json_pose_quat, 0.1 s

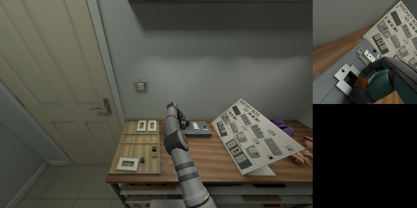R 617 -60 63, 1 0 -100, -3 -100 0, 23, tips 14 21 104, 21 57 105, 7 57 105. Base. Camera 25 159 677, 83 0 -56, 0 -100 0
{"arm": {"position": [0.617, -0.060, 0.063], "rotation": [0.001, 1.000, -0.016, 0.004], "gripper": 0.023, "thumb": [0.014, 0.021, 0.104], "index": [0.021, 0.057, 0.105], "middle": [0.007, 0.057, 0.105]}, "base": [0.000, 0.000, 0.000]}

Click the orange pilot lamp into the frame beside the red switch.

{"arm": {"position": [0.616, -0.059, 0.051], "rotation": [-0.003, 1.000, -0.016, -0.001], "gripper": 0.009, "thumb": [0.018, 0.060, 0.084], "index": [0.017, 0.035, 0.097], "middle": [0.004, 0.038, 0.096]}}
